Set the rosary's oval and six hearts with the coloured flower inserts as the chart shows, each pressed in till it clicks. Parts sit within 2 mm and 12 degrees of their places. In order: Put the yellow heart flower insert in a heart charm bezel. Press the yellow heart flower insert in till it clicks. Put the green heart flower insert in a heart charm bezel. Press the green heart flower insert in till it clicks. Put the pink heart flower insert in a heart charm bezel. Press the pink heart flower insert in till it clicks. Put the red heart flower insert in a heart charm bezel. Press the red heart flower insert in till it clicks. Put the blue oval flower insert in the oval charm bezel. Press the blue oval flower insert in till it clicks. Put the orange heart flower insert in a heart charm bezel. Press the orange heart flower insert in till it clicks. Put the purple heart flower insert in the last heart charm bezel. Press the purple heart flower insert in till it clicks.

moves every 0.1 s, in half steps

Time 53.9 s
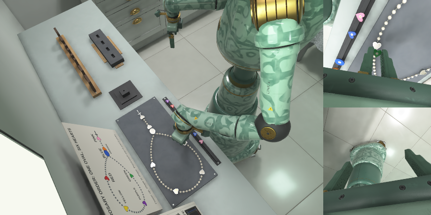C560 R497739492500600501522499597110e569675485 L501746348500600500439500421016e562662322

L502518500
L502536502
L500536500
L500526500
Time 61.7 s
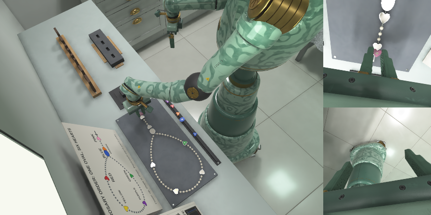C560 R497739492500600501522499597110e569675485 L453749384501600500415501447016e514664360

L500536500
L500526500
L500520500
L502518498
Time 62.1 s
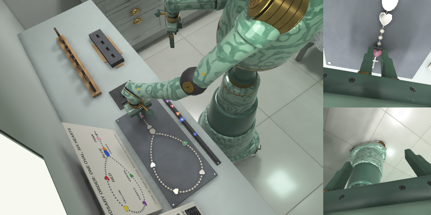C560 R497739492500600501522499597110e569675485 L453755384500600500415501447016e511662365

L502516498
L502522498
L502520498
L502518498
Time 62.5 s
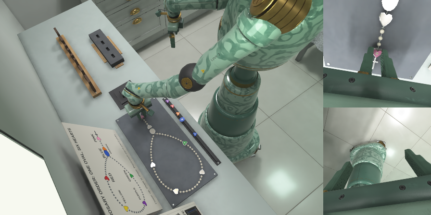C560 R498739493500600501522499597110e569675485 L453756384500600500415500447016e509661367

L502508500
L502498500500498500510
L500496500500498500505
L500496500
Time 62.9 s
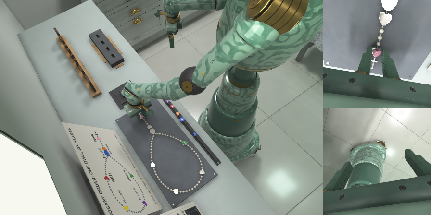C560 R497739492500600501522499597110e569675485 L452755384500600500416500446021e511662365

L502496502
hold
hold
hold
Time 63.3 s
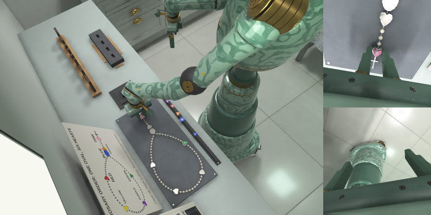C560 R497739492500600501522499597110e569675485 L453755384500600500416500446021e511662365

L500490500500500500507
L502480502500502500500
L511476502500512500500
L523476506500524500500
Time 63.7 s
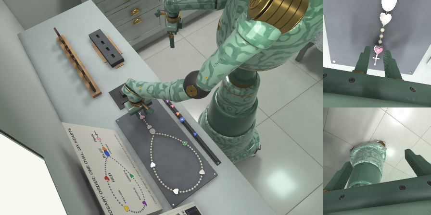C560 R497739492500600501522499597110e569675485 L454751385500600500412500452028e514664362

L544482516500548500500
L563488523502568500500
L572494527502578500500
L574498527500578500500
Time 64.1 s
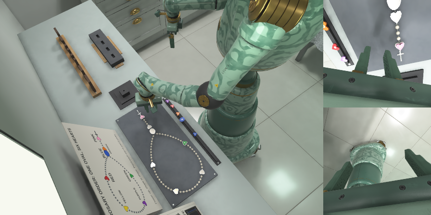C560 R497739492500600501522499597110e569675485 L467749389500600500400500500028e524668354

L574500527500580500500
L572500527500580498500
L572502527500580498500
L568502526502574500500
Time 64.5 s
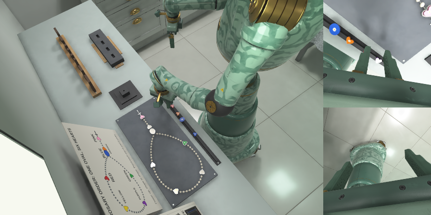C560 R497739492500600501522499597110e569675485 L483749395500600500417500556028e530670347

L552504518502554500500
L533506512500534500500
L516504507500516498500
hold
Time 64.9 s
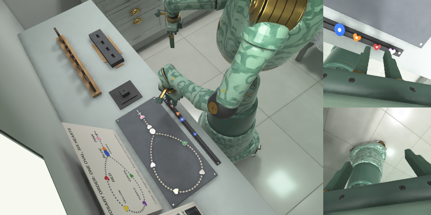C560 R497739492500600501522499597110e569675485 L489750398500600500432500573028e532670345

hold
hold
L500516498
L500532498
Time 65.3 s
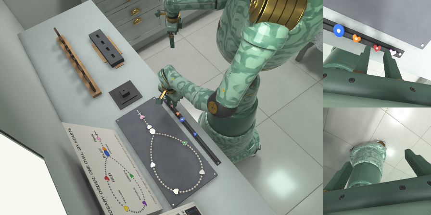C560 R497739492500600501522499597110e569675485 L489752397501600500432501573028e532670346

L500532500
L500522500
L502512500
L502506500
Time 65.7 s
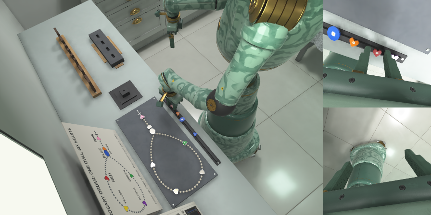C560 R497739492500600501522499597110e569675485 L489757397501600500432501573028e532670348

hold
hold
L500500500500500500472
L500500500
hold
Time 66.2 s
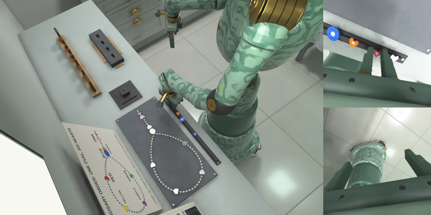C560 R497739492500600501522499597110e569675485 L489757397500600500432500573016e532670349

hold
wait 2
L500486500
L500472498
L495464483500494500500
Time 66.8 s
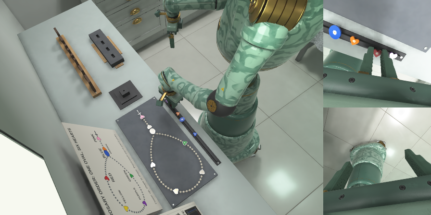C560 R497739492500600501522499597110e569675485 L489754397500600500432500573016e532670347

L489462461500484500500
L478472429500470500500
L468482398500458500500
L463488383500452500500
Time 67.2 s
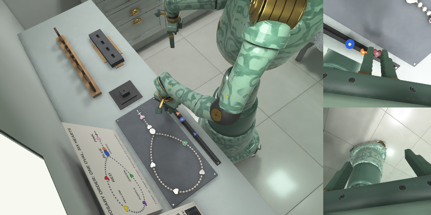C560 R497739492500600501522499597110e569675485 L484748383500600500418500557016e533666336

L463494381500450498500e509478451
L461498383500450500500
L464498385500452500500
L463498383498452500500
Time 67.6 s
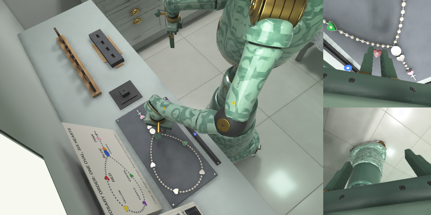C560 R497739492500600501522499597110e569675485 L476747357500600501403500523016e534661326

L463498381498450500500
L461498383500450500500
L463498389500454500500
L474498415498466500500
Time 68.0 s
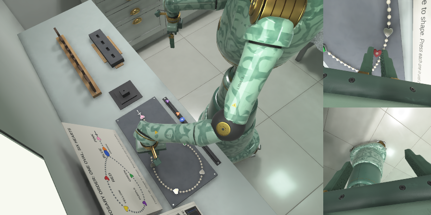C560 R497739492500600501522499597110e569675485 L468746332501600501401501487016e530657322

L484498448498478502500
L494500477498490500500
hold
hold
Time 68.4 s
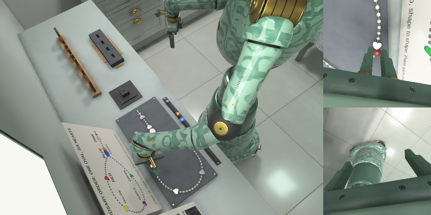C560 R497739492500600501522499597110e569675485 L466746325500600500403500477016e529656322

hold
hold
L502518500
L502536500
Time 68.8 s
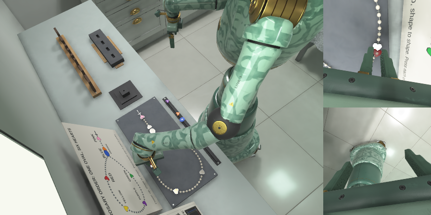C560 R497739492500600501522499597110e569675485 L466749325501600500403501477016e528657323

L502534500
L500524500
L502520500
L502518500
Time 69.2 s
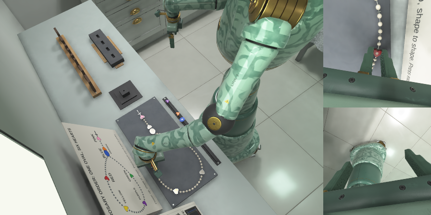C560 R497739492500600501522499597110e569675485 L466755325500600500403500477016e525659328

L500518498
L502520498
hold
hold
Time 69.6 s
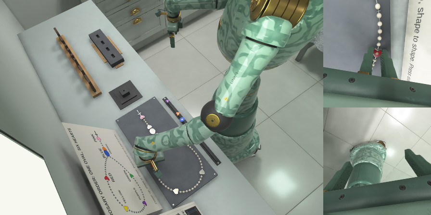C560 R498739493500600501522499597110e569675485 L466756325500600500403500477016e524659330

L502506498
L502496500500498500510
L502494500500498500505
hold
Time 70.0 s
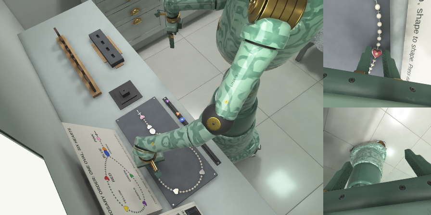C560 R497739492500600501522499597110e569675485 L466755325500600500403500476021e525659328

hold
hold
hold
L500490500500500500510
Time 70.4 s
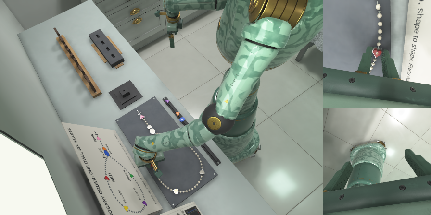C560 R497739492500600501522499597110e569675485 L466755325500600500403500476022e525659328

L502480502500502500500
L511476514500510500500
L522478532500522500500
L541482563500542500500
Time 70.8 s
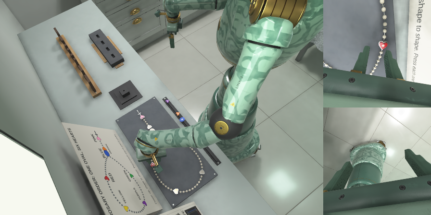C560 R497739492500600501522499597110e569675485 L469750330500600499401500488031e530658324

L556488591502560500500
L565494604502568500500
L569498607502570500500
L567500605500570500500e527516511
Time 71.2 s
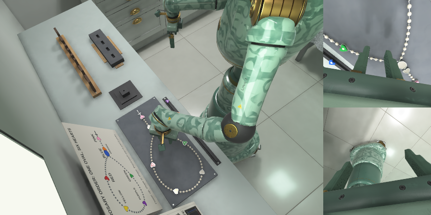C560 R497739492500600501522499597110e569675485 L483749352500600500408500538031e538659321

L567500605500570498500
L567500607502568498500
L564502600502564500500
L548504578502550500500
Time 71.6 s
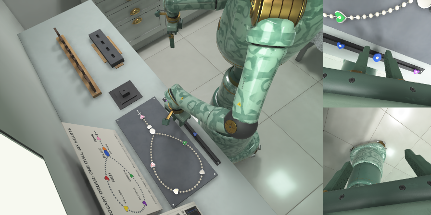C560 R497739492500600501522499597110e569675485 L497749374500600500437500578031e541663325

L529504547500532500500
L512502522500514500500
hold
hold
hold
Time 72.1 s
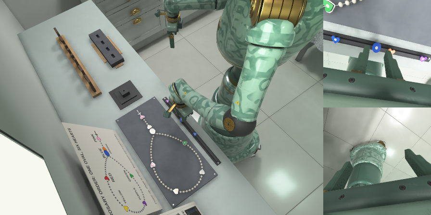C560 R497739492500600501522499597110e569675485 L499750378500600500445500583031e541664328

L502518500
L502534500
L502532500
L500522498
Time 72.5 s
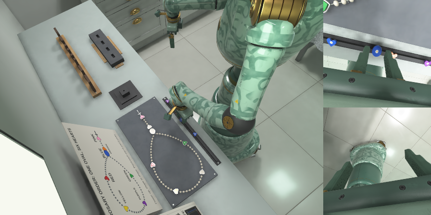C560 R497739492500600501522499597110e569675485 L500755378500600500445500583031e541666330

L500512500
L502506500
hold
hold
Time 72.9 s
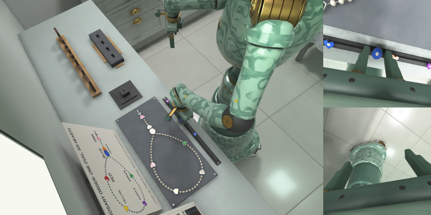C560 R497739492500600501522499597110e569675485 L500757378500600500445500583031e541666331

L500500500500500500469
hold
hold
hold
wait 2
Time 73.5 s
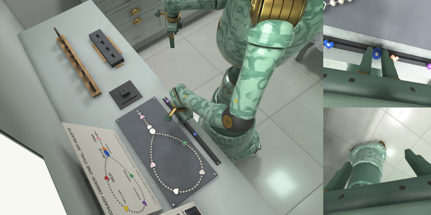C560 R497739492500600501522499597110e569675485 L500757378500600500445500583019e541666331

L500486500
L498472498500498500500
L491464496500488500500
L480462492500472500500
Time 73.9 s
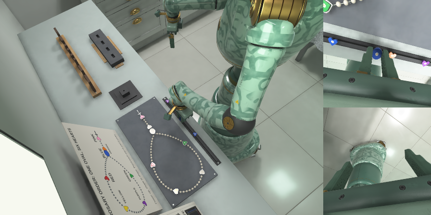C560 R497739492500600501522499597110e569675485 L499752378500600500441500581019e541665329

L460472483500448498500e498502502
L441482477500424498500e495508515
L434490476500414500500e490510522
L432492474500410500500
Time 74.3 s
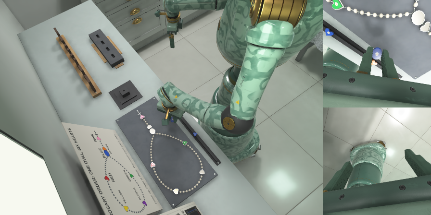C560 R497739492500600501522499597110e569675485 L487747373500600500409500542019e540666331

L436496472498412500500
L434496474498412500500
L434498474498414500500
L436498476498418500500
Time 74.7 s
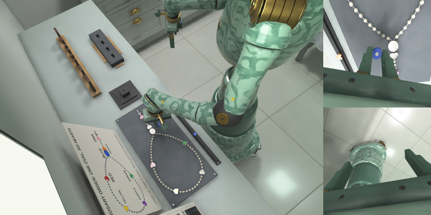C560 R497739492500600501522499597110e569675485 L473747367501600500403501476019e534667338

L453498480498436502500
L471498489500460502500
L487498494500482500500
L496498499
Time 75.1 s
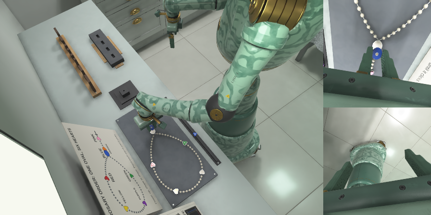C560 R497739492500600501522499597110e569675485 L466746364500600500416500445019e530667342

hold
hold
L502520500
L502538500
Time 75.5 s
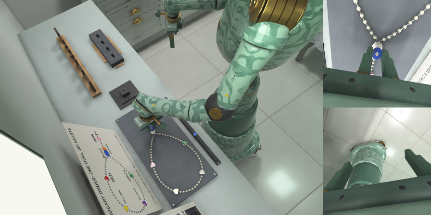C560 R497739492500600501522499597110e569675485 L466750364501600500416501445019e529668342

L502536500500502502500
L500524500
L502520500
L500518500
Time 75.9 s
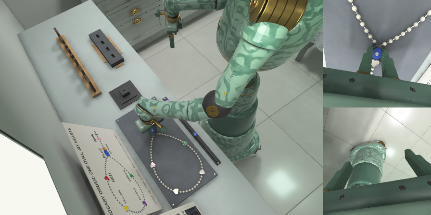C560 R497739492500600501522499597110e569675485 L466755364500600500416500446019e528668345

L500518500
L502520500
hold
hold
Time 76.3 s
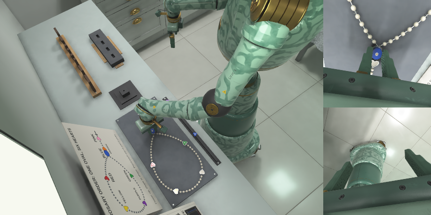C560 R498739493500600501522499597110e569675485 L465756364499600500416500446019e527668346

L502508500
L504498499500500498510
L504496499500500498505
L502496500
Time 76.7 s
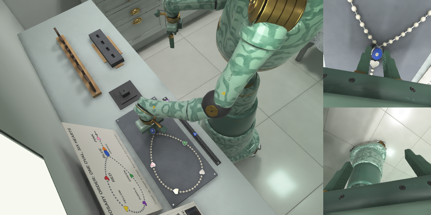C560 R497739492500600501522499597110e569675485 L466755364500600500416500446024e528668345

hold
hold
hold
L500490500500500500504
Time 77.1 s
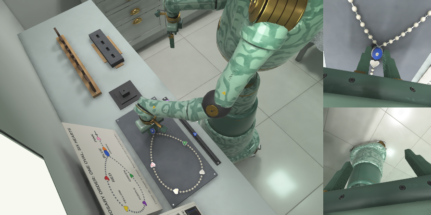C560 R497739492500600501522499597110e569675485 L466755364500600500416500446024e528668345

L500482500500502500500
L507476505500510500500
L517474513500524500500
L531480523500548500500
